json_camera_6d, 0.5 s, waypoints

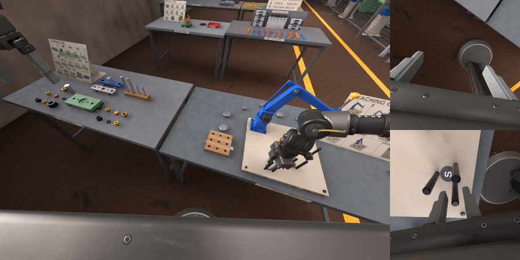R 373 166 638, 0 61 79, -7 79 -61, 28. L -423 -134 332, 0 61 79, 100 2 -2, 110. Base. Head 2 52. Camera 674, 0 -61 -79
{"right": {"position": [0.373, 0.166, 0.638], "rotation": [0.998, 0.057, -0.038, -0.068, 0.790, -0.609], "gripper": 0.028}, "left": {"position": [-0.423, -0.134, 0.332], "rotation": [0.031, -0.793, 0.609, 1.000, 0.025, -0.019], "gripper": 0.110}, "base": [0.000, 0.000, 0.000], "head": [0.031, 0.916]}

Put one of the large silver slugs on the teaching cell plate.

{"right": {"position": [0.376, 0.120, 0.582], "rotation": [0.998, 0.058, -0.037, -0.068, 0.791, -0.608], "gripper": 0.028}, "left": {"position": [-0.423, -0.134, 0.332], "rotation": [0.031, -0.793, 0.608, 1.000, 0.025, -0.019], "gripper": 0.110}, "base": [0.000, 0.000, 0.000], "head": [0.031, 0.916]}
